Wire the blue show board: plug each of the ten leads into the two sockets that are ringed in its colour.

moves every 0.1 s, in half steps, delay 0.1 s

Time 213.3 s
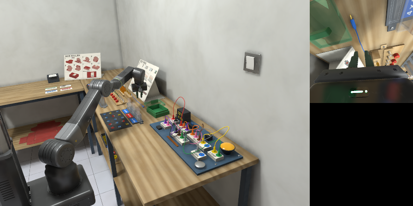C522 R458653660489590543403500476020e413595557

R494544517510498502500
R493536513
R496530509504498501500
R496522507
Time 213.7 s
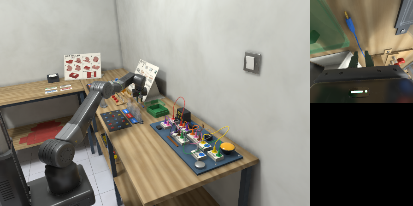C522 R457662664488587547403500475020e414598558

R499514504504500501500
R498506502
hold
hold
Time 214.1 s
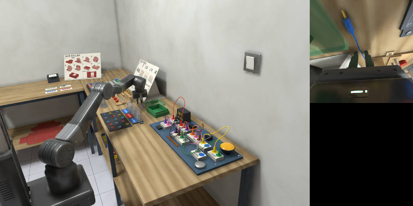C522 R457664665487587548403500475020e414599558

R498500498500500500480
hold
hold
hold
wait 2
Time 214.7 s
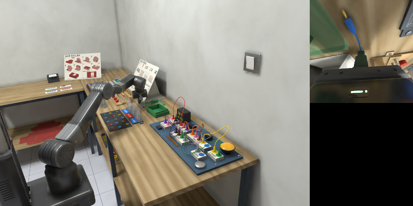C522 R457664665487587548403500475000e414599558

R497488495
R494468489
R492438480
R489412473500500498500
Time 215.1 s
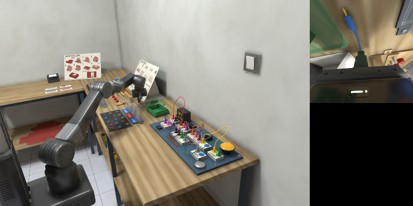C522 R456658663487587548403500475000e413594556

R486394468499496494500
R485384466501492488500
R486380468502484474500
R491384476502472453500
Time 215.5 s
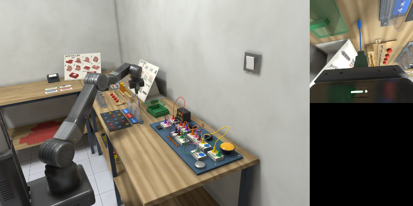C522 R453635657493587548405510469000e408579549

R493396484499464438500
R496410489496462434500
R497416493492462433500
R499420494488462432500
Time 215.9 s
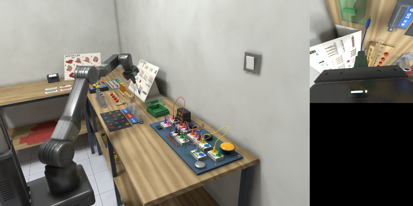C522 R452615654521585548432548445000e398569544

R499422494486464432500
R499420494482466433500
R497420493477468434500
R497420493473468433500
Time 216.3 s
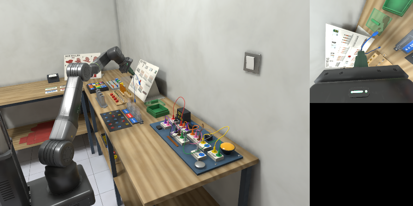C522 R452598654549574546477562425000e391565541

R499420494471470433500
R499420494469474434500
R500420492465476435500
R500420490463480435500
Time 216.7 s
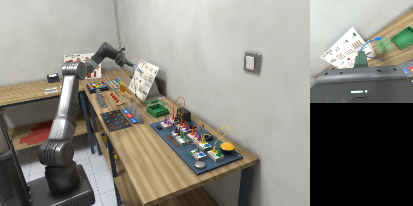C522 R452582653571555543521542412000e386563541

R500422473462482441500
R502426445457484452500
R505438411463488472500
R508466385474494498500
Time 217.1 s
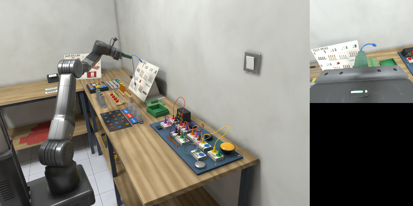C522 R452567642583541539541504409000e384555532

R509486371482498517500
R508496367484500525500
R506498366485502530500
R508498367487502530500
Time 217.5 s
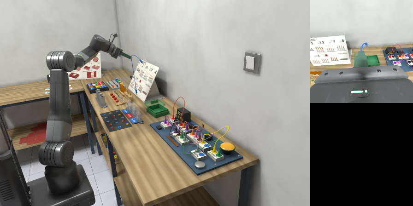C522 R454565615575557534541499409000e383542509

R508500369487500530500
R508500367487500530500
R508498367485502530500
R508498367485502530500
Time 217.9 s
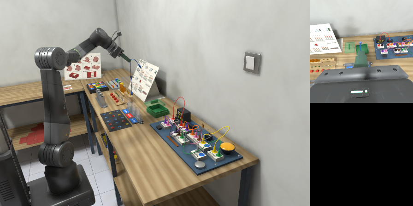C522 R456566587561574528541500409000e382536489

R508498367485500530500
R508498367487500530500
R510498367487502530500
R510498367485502530500
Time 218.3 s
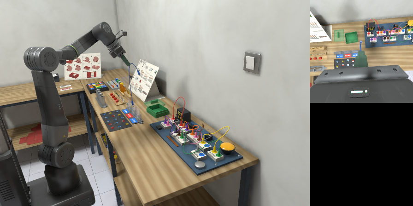C522 R458565559543588520542501409000e379534475

R510500367485502530500
R510504367485500530500
R510524377485500530500
R508556395484502529500
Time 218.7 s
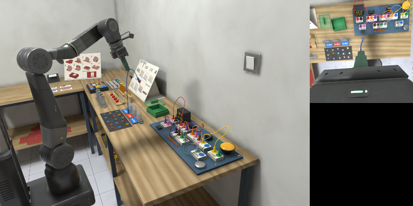C522 R459568532523597512542501409000e376534469

R506590424484502525500
R505614458489500522500
R508622473490500518500
R515622468491500514500
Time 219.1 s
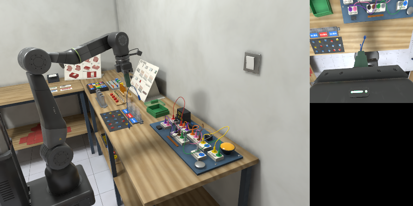C522 R460590520506600503542501409000e378534470

R523612450493502513500
R532596427496502511500
R539584412496500509500
R541576404494500509500
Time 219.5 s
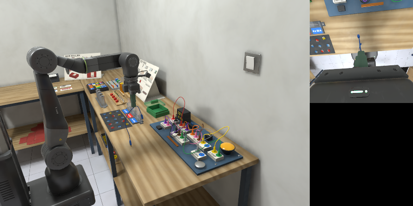C522 R467611506497600500541501409000e384534473

R543572403494500509500
R545572403494500509500
R543572403494500509500
R543570403494500507500
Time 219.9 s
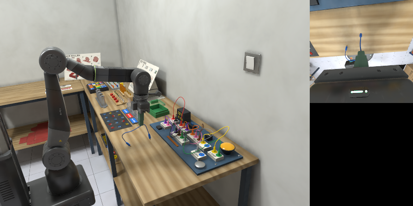C522 R476627486490599496541501409000e397536475

R543570403494500507500
R544572401494500509500
R546572401494500509500
R545572403494500507500
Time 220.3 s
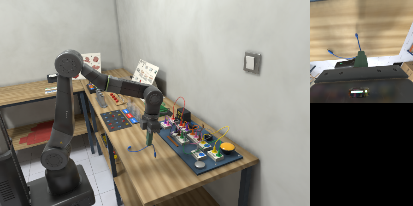C522 R485643465483598493541501409000e414541473

R542568411494500507500
R538564420497500505500
R531556433497498503500
R524548446497498503500
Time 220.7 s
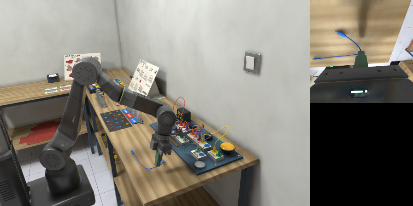C522 R493657448478597491541501409000e430549468

R517538461
R512528472498500502500
R506516483
R501506494
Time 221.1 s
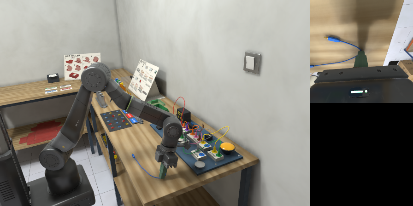C522 R496664441476597490541501409000e437553465

hold
hold
hold
hold
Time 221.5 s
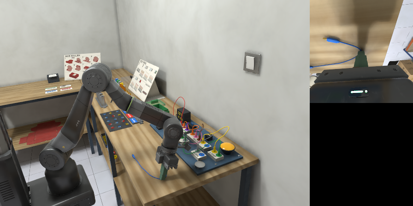C522 R496664441476597490541501409000e437553465

R497498503
R497498505
hold
hold
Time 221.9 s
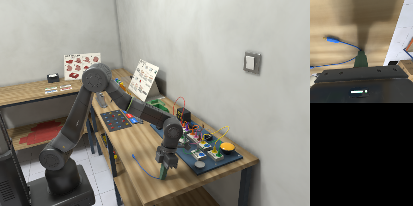C522 R496664441476597490541501409000e437553466

hold
hold
hold
hold
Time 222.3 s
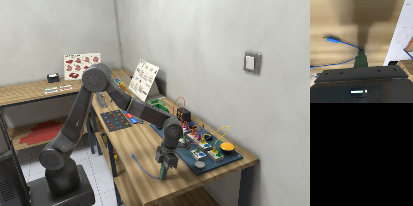C522 R496664441476597490541501409000e437553466

hold
R498498500500500500520
hold
hold
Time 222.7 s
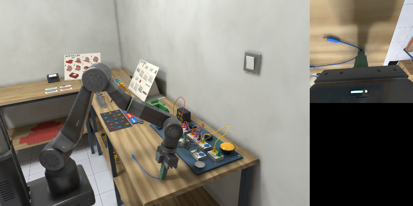C522 R496664441476597490541501409013e437553465

hold
hold
hold
R497484503498504500500
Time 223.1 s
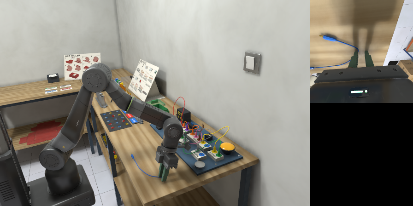C522 R496664441476597490541501409020e437553465

R497460505498512500500
R498442508498526502500
R500440510499546506500
R503450513498562508500
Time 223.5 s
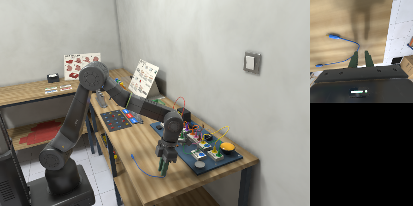C522 R496654443473596493523500403020e434551465

R503464513498566508500
R503476513500566508500
R503480513502566509500
R503482513502566509500
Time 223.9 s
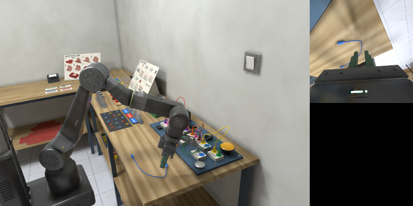C522 R498648446467594508474499403020e436553463

R503482513505566507500
R505480515505566507500
R503480513505566505500
R503480513505566505500
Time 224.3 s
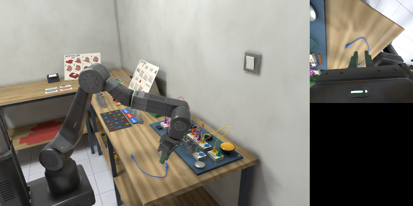C522 R499644448471592526432499427020e435552459

R503480513507566506500
R505484513509566506500
R503488513513564505500
R503502515523556507500
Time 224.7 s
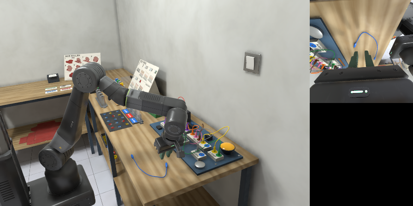C522 R500641451484589544406499467020e431550456

R503524513535546508500
R504542509541530507500
R502546509542516505500
R500542508536506504500
